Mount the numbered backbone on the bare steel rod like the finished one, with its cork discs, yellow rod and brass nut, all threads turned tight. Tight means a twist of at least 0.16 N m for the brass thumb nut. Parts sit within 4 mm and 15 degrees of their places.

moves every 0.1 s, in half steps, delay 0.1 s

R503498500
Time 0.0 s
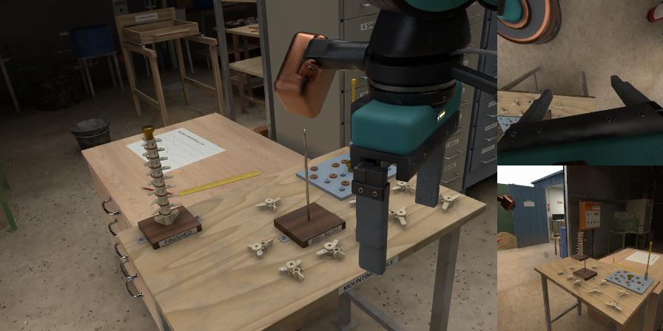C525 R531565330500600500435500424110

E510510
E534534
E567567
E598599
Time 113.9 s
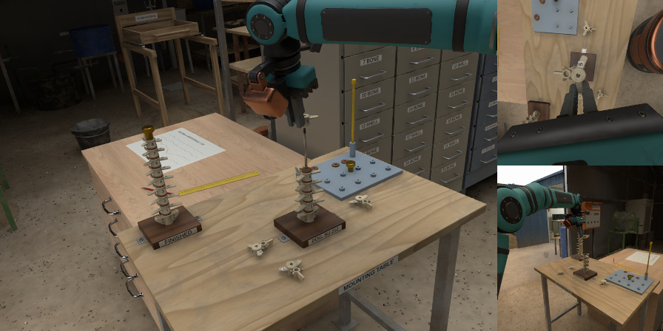C525 R519586463515597517577500436010

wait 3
R504498499
R506498501
hold
hold
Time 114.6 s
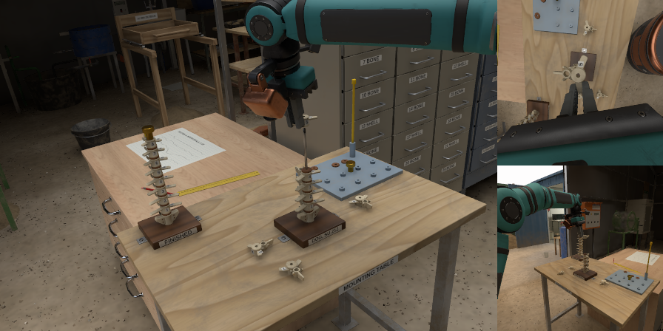C525 R519587463515597517577500436010

hold
R502502499503500497500
R502506499505500496500
R502510499505500496500
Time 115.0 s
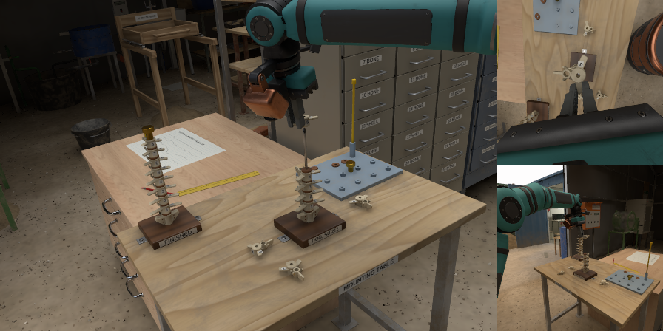C525 R519587463515597518577500436010

R502510499
R502510499
R500510497
hold
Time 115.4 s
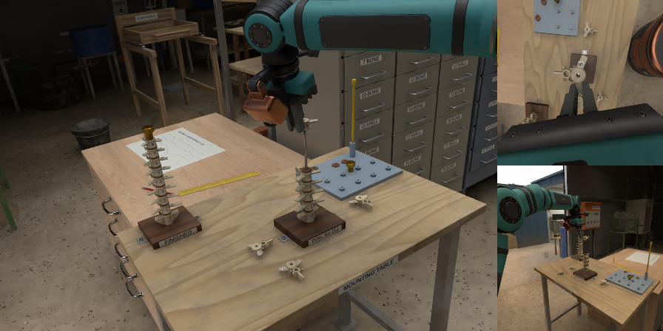C525 R519589463517597520577500436010

hold
hold
hold
R502512499
R502530499
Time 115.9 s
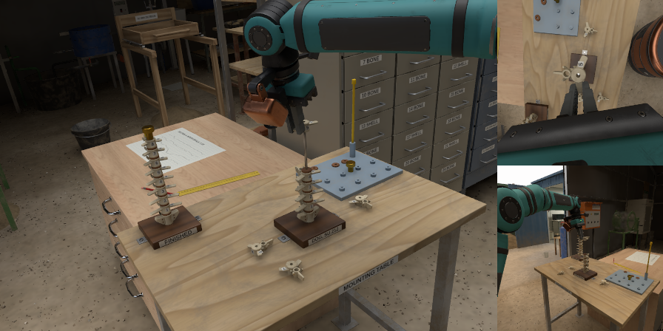C525 R519590463517597520577500436010

R502560499498500501500
R502580499497500503500
R502592499495500504500
R502588499
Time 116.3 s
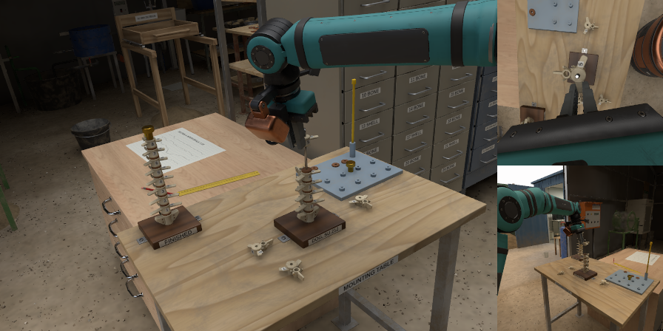C525 R519601463516597519577500436010

R503570500498500504500
R503548500
R503524500
hold
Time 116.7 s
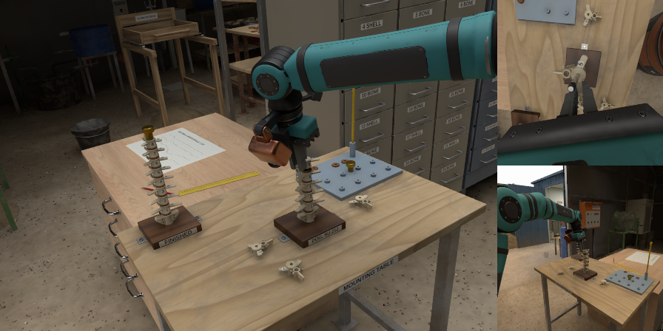C525 R519613463515597518577500436010

R502500499
hold
hold
R502496499500500500516
hold
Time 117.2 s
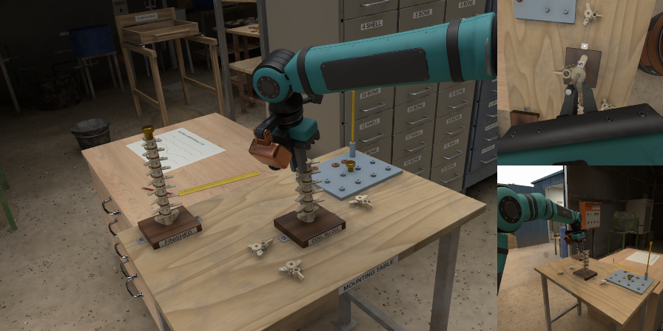C525 R519614463514597518577500436014

hold
hold
R503486500
R500466500
R489454506500508500500
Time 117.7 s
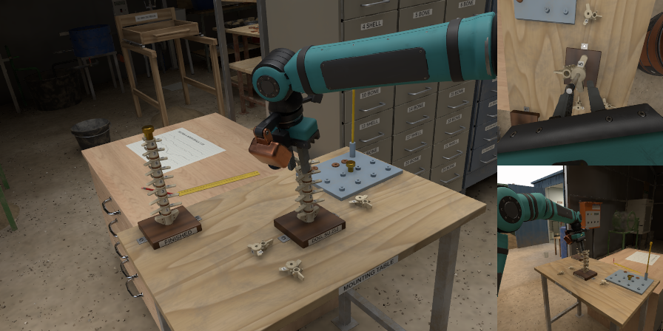C525 R519612463514597518577500436026

R470454514502520499500
R453466534503536497500
R445478561505548493500
R458492591506552491509
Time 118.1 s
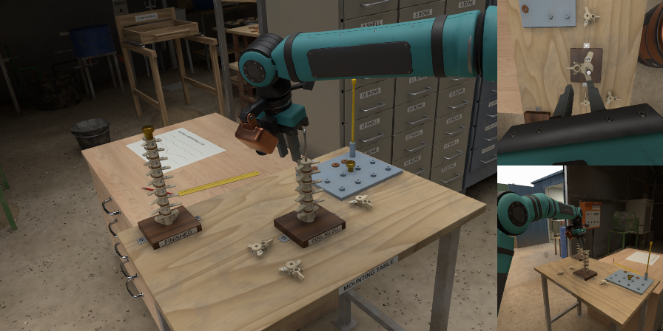C525 R513606466518597517568500426026

R482510614506550490500
R510526626507542490500
R534540629506534490500
R549550625506528489500
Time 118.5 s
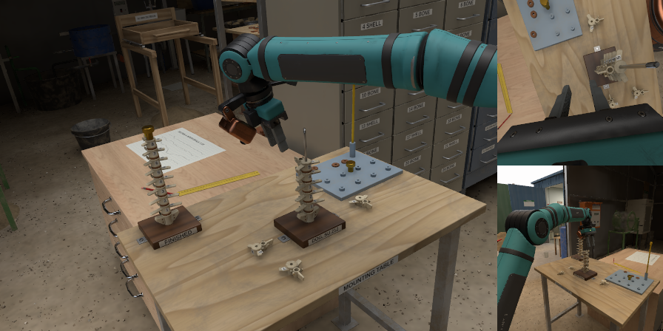C525 R510608485527595513544500410035

R557560619504524491500
R561566614504524491500
R560572608504526491500
R560574605503528491500
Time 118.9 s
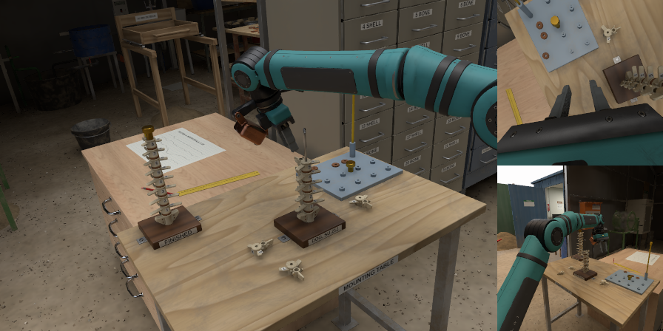C525 R521620508536593510528499404035

R561574603503528488500
R564574600503526488500
R562576598502524490500
R557576588503524492500
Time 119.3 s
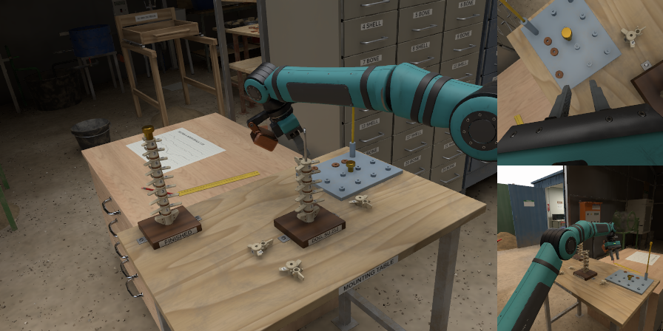C525 R530632524542591505514499401035

R547570576503522492500
R534558555503518492500
R522544537500512494500
R514526520
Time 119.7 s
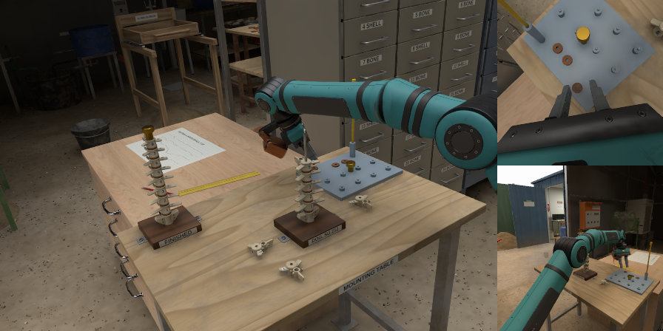C525 R537644537546589501501500400035

R506512508
R502500500502502500500
hold
hold
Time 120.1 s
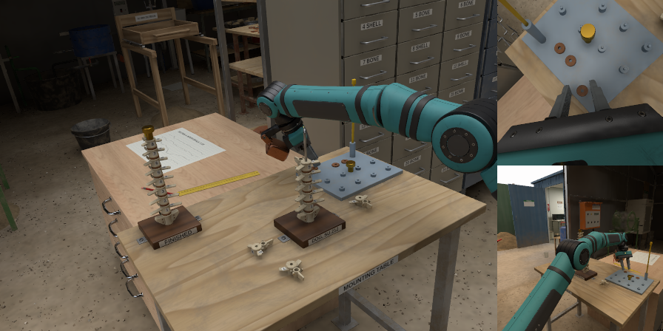C525 R539647539547588500499500400035

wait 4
R498496496
hold
hold
hold
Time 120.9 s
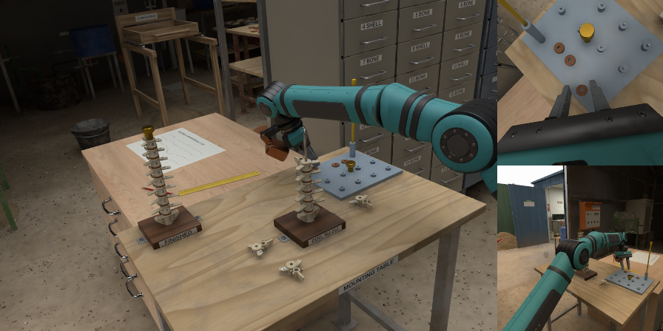C525 R538647539547588500499500400035

hold
R500506498
R500516498
R500522498
R500520498
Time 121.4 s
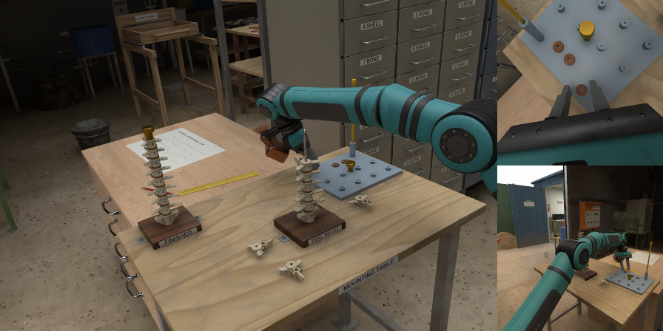C525 R538649539547588500499500400035

hold
R500504498500500500497
hold
hold
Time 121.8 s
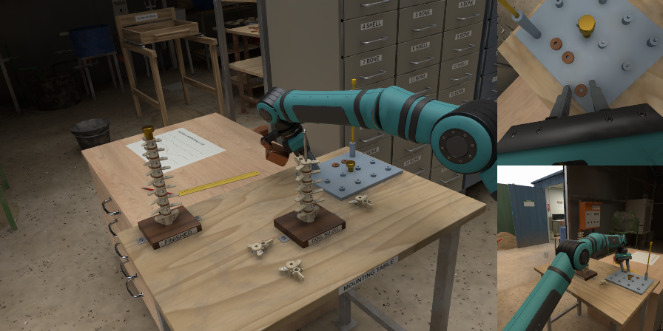C525 R538651539547588500499500400032

R500496496500500500497
hold
R500496498500500500497
hold
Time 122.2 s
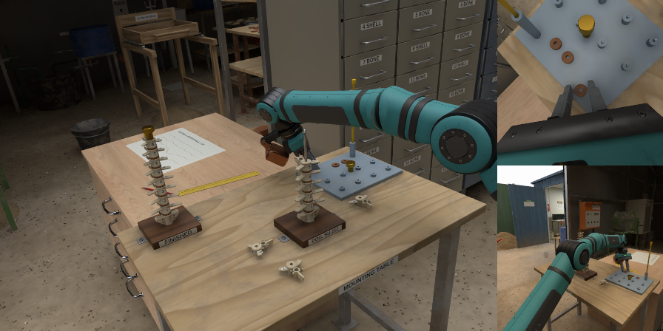C525 R538651539547588499499500400026

R502498498500500500497
hold
R500496498500500500497
R500496498
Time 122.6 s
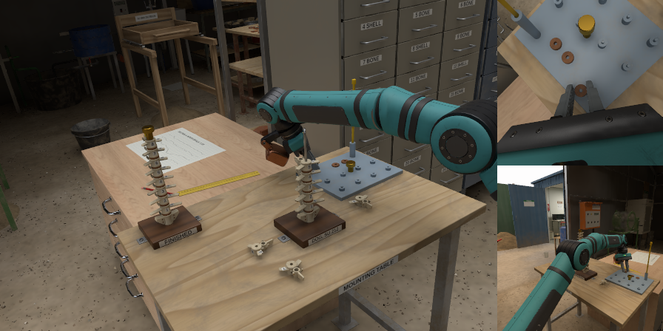C525 R538651539547588499499500400022

R500496498500500500497
R500494496
R500476490500504502500
R500456480500510502500
R499430458502526506500
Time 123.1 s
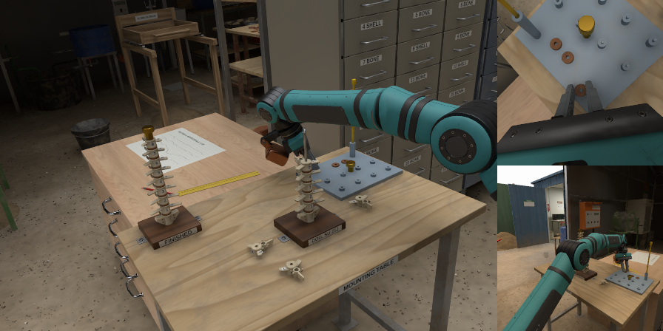C525 R538650538547588499498500400022

R498414434502540508500
R496400410503556512500
R491396396504568512500
R489396388505578511500
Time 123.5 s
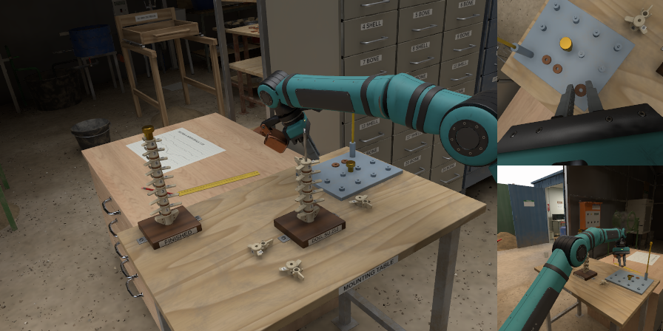C525 R537635527540591489473500404022

R486402384503584509500
R485408385503588507500
R485412388503590505500
R480410388503590503500
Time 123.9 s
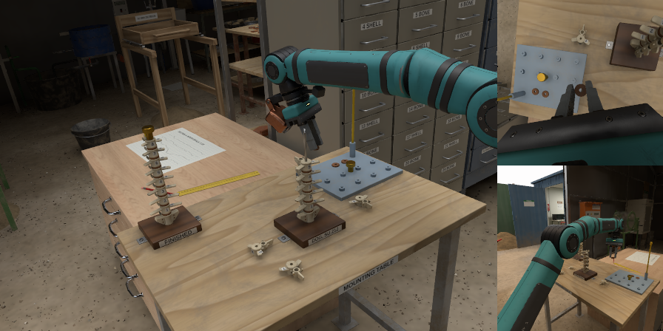C525 R535621510528593476435500424022

R477404388499588501500
R472400384496588499500
R468402384490588497500
R465408386487584500500
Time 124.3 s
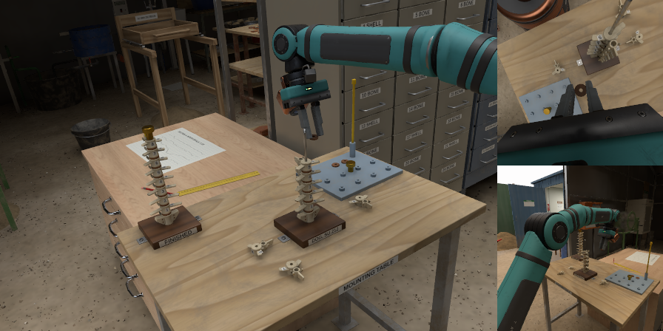C525 R531605491512593466405500468022

R466418395485580501500
R468434410486568501500
R475450427488556501500
R480468446490540501500
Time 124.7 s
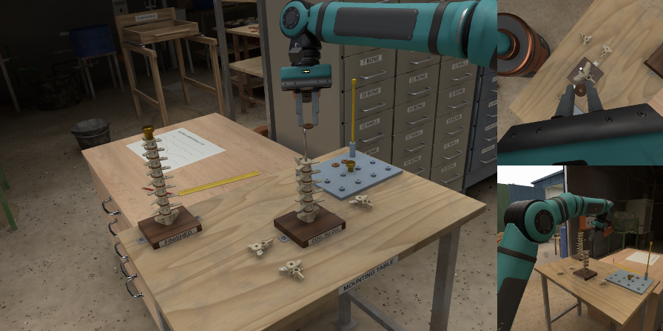C525 R525590471492590458402500519022

R486480464493528504500
R494490479497516503500
hold
R501496496500502500500
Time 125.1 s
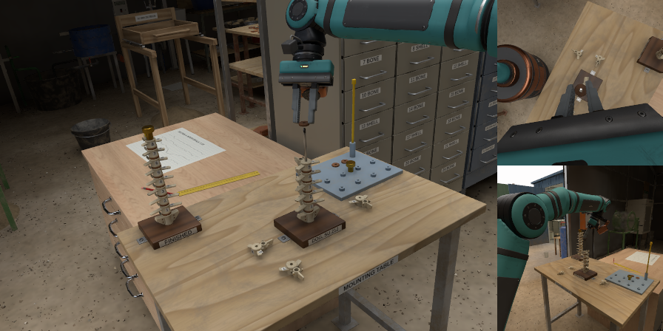C525 R523587465484588456406500535022

hold
hold
R501498497
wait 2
R502500499
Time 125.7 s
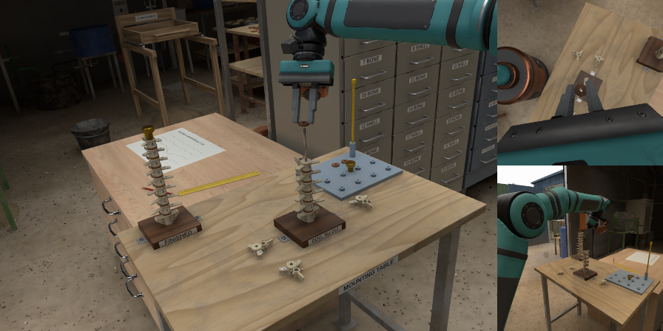C525 R522587465484588456406500535022

hold
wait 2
R502502499
R502506499
R502510499
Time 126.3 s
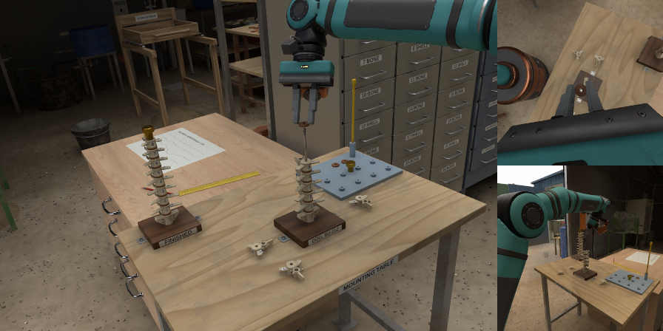C525 R523587465484588456406500535022

R501510497
R501510497
R501508497
hold
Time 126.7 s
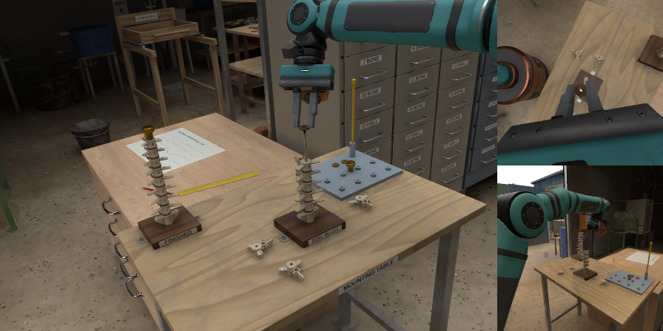C525 R523589465484588456406500535022

hold
hold
R502510499500500500496
R502526499
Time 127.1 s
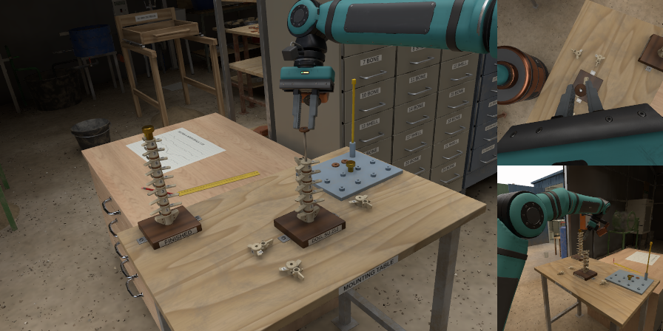C525 R523591465484588456406500535022

R501548497
R501562497
R501568497
R501568497
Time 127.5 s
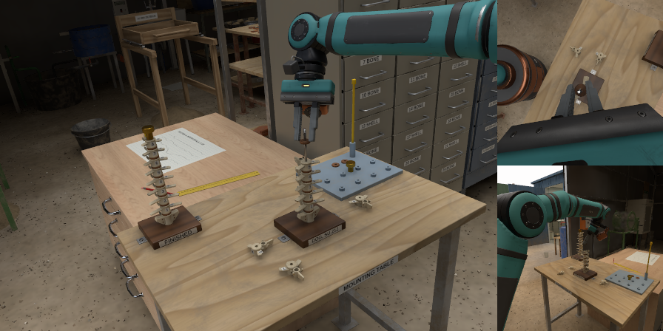C525 R523599465484588456406500535022

R502554499
R502538499
R502518499
hold
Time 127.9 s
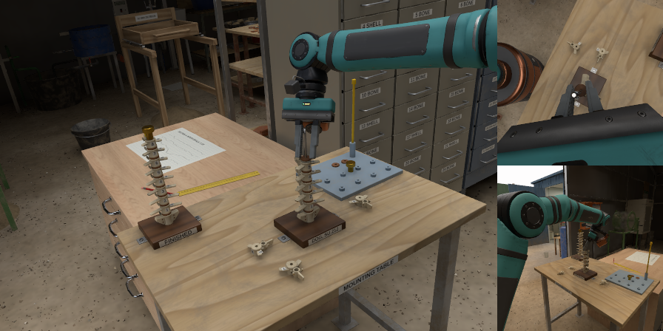C525 R523609465484588456406500535022

hold
hold
R499498498500500500511
hold
hold
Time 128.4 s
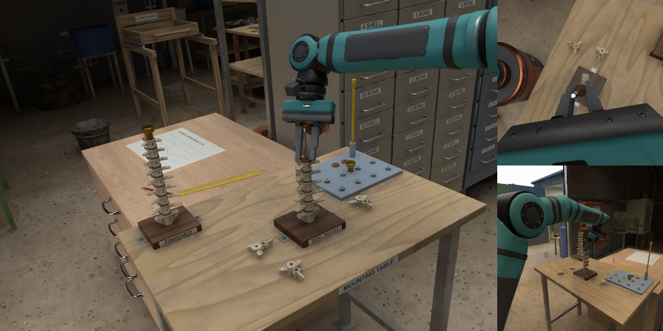C525 R523609465484588456406500535028

hold
R501494497
R501474497
R504456500
R513460518506506498500
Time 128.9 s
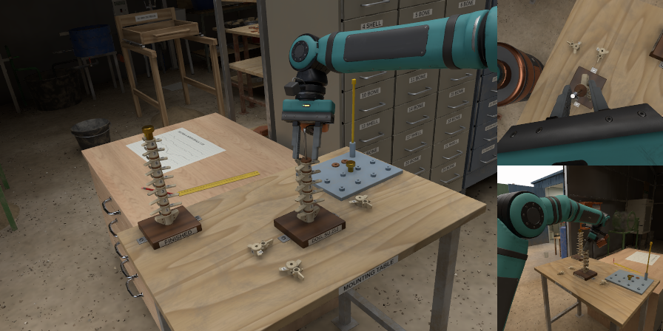C525 R523608465484588456406500535033

R527480539511512496496
R547512566519522493500
R567538585523528488500
R584562590525530487500
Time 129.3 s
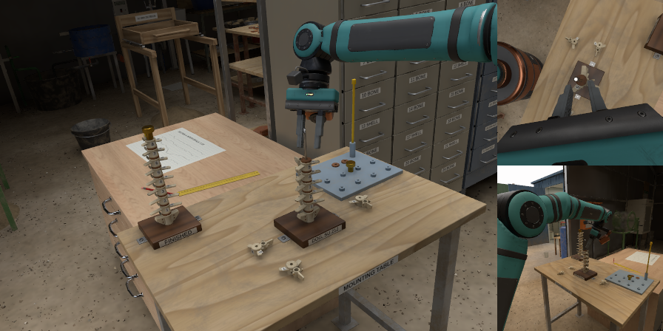C525 R528605473483592464410500543029

R592580584524530486500
R597596567523524487500
R598608547520520487500
R596616527517514489500
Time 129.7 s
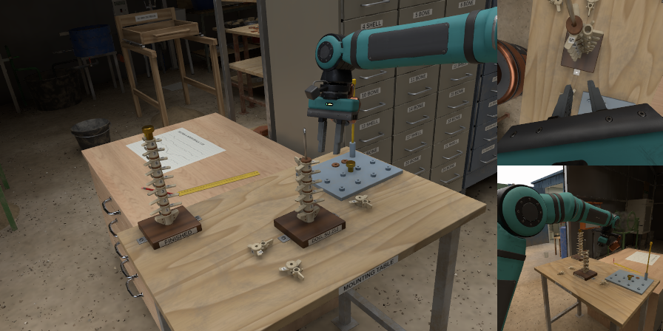C525 R541617486485596477417500556029

R591618513513512491500
R581612512511510492500
R568598513511508491500
R550572514509508492500
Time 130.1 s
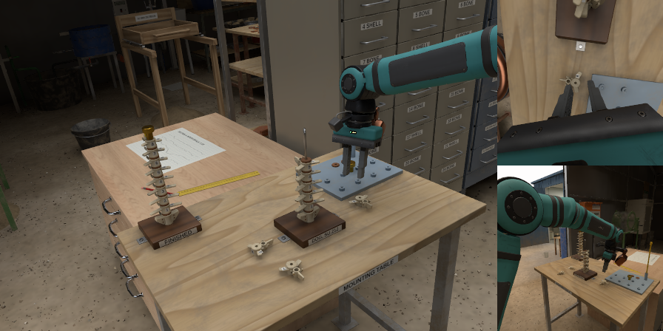C525 R557637490489598486422500563029

R532548510
R515524506
R508510501
R502502499502500499500
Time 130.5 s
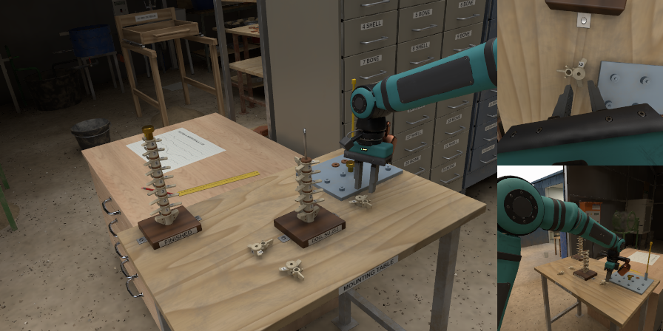C525 R563648492491599490424500565029

R502498499
hold
hold
hold
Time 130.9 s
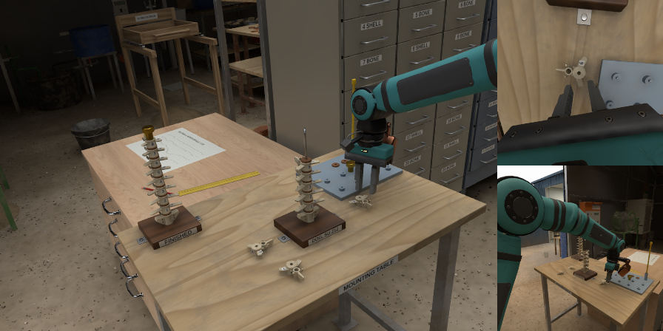C525 R564649493492599491424500565029

hold
R499496498
hold
hold
R500496497
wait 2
R500510497
R500522497500502500500
R500530497
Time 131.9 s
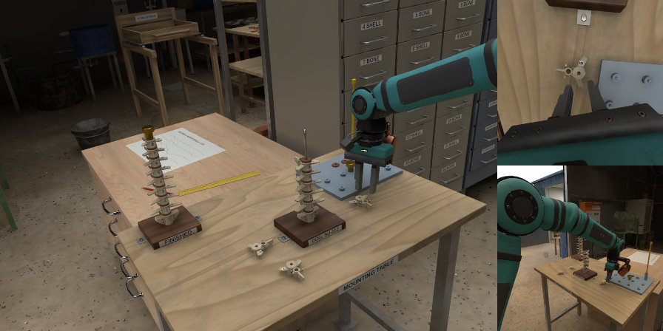C525 R564649492492599491424500565029

R500526497
R500516497
R500508497500500500471
hold
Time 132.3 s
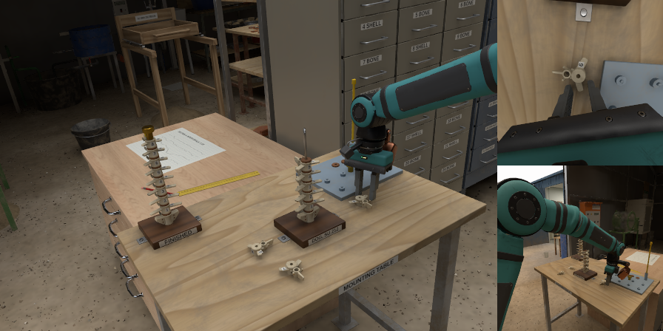C525 R564654492492599491425500566027

hold
hold
R500496497
R497480497500494500500
R493462495500484500500
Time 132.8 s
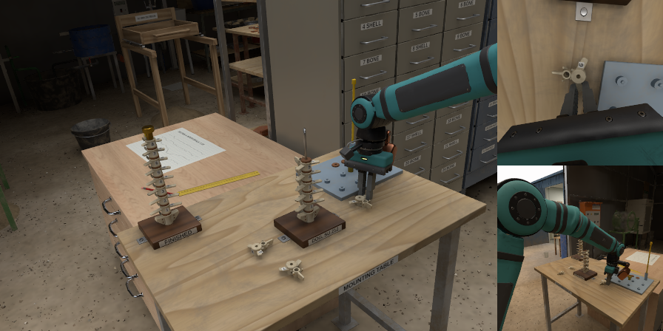C525 R564654492492599490425500566010

R484442490500462500500
R475432485500442500500
R467426482500426500500
R465422479500418500500
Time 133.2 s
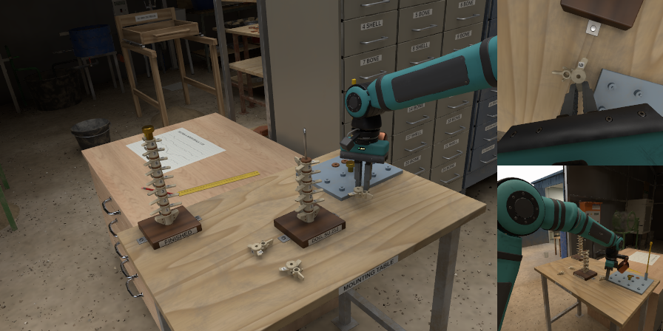C525 R561645491495599489411500546010

R464420479500412500500
R464418477501412502500
R462418480500412502500
R464420479500412500500
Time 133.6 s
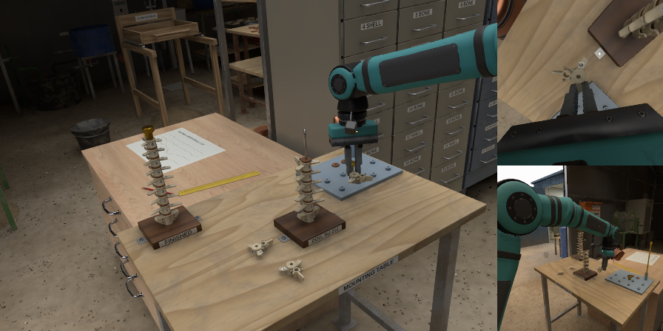C525 R553629487501599488401500489010

R462424476500410500500
R461428474500410500500
R462430472500410500500
R462430469500412500500
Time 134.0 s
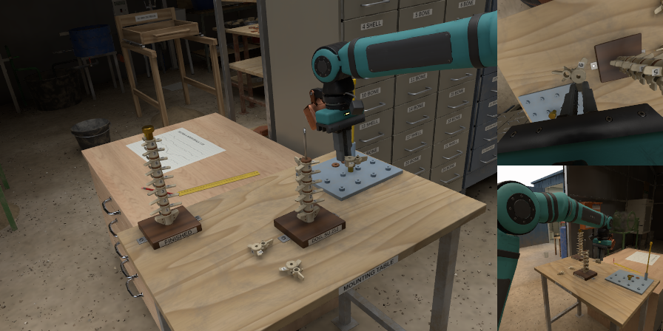C525 R548618484507599490417500445010

R465428470500412500500
R468424470500412500500
R468422471500410500500
R467420470499410498500
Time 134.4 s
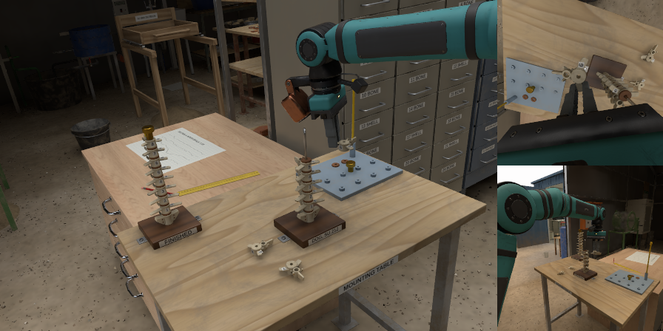C525 R541606479511599495457500410010

R464424469499410498500
R461432467500412498500
R456440463500412500500
R451448461500412500500
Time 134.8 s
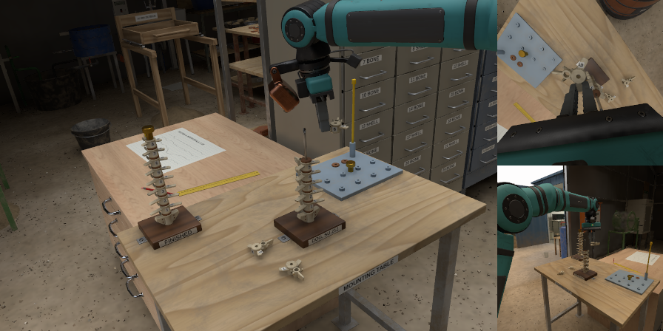C525 R535594474513599501509500400010

R446458459500412502500
R444468458499414502500
R447478461499422502500
R455486465500434500500
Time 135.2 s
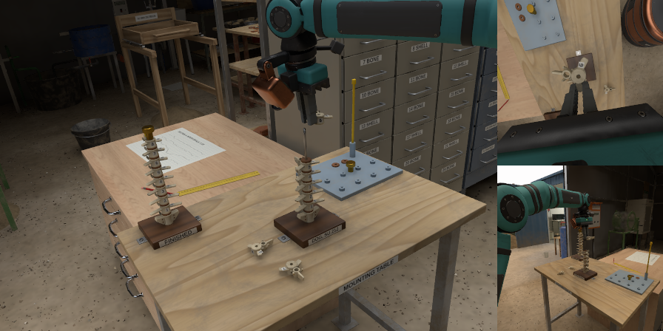C525 R524587466509599508562500422010

R467494474500452500500
R477500481500468500500
hold
R496500495
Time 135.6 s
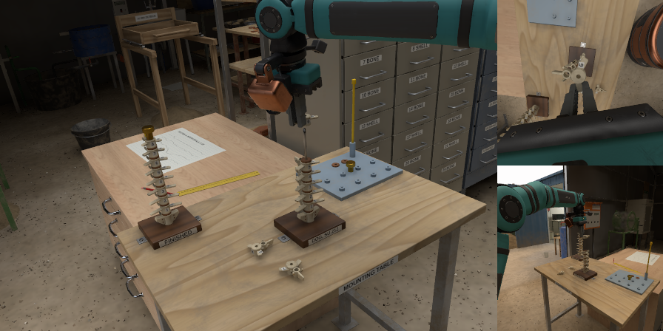C525 R519587463508599510578500438010

R500498497498498501500
R502498499
hold
hold
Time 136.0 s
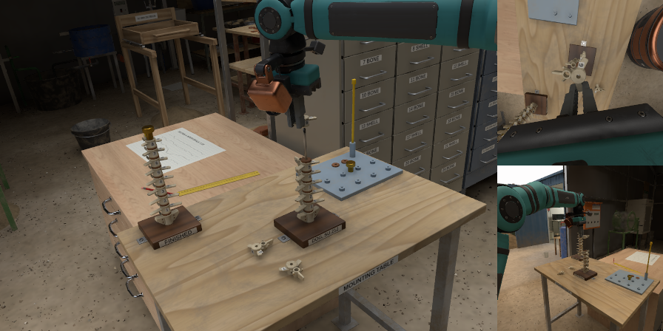C525 R519587462507599509579500439010

hold
hold
R503498500
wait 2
R503500500503500498500
R503504500506500495500
R502510499
R502512499
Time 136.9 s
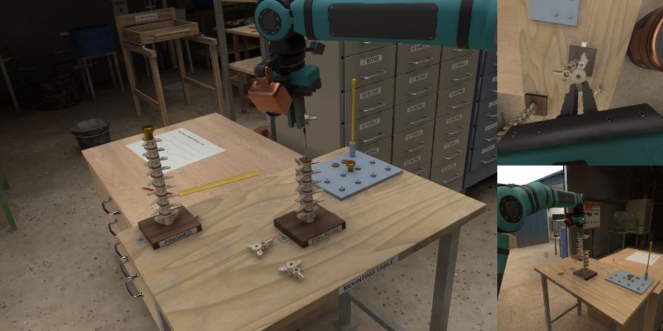C525 R519587463508599511579500439010

R502512499
R500510497
hold
hold
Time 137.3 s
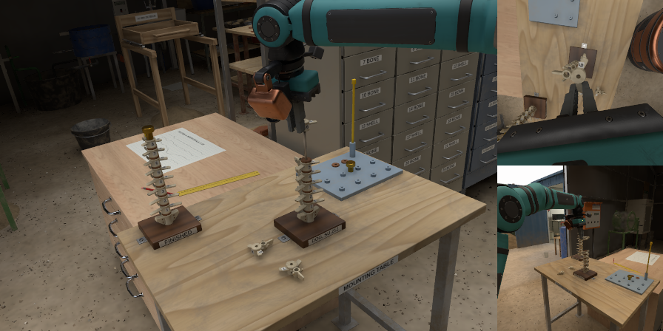C525 R519590463509599512579500439010

hold
R502516499
R502536499
R502564499497500502500
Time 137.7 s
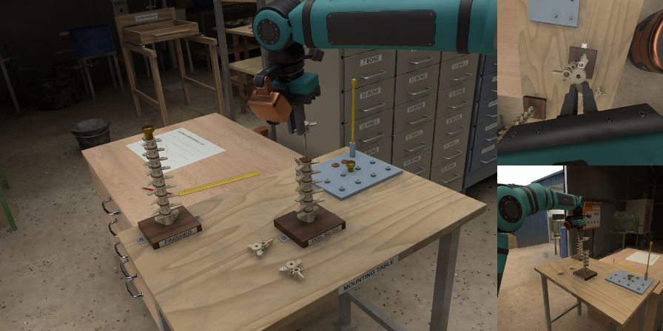C525 R519593463509599512579500439010

R502580499495500504500
R502576499
R503556500497500502500
R504530499
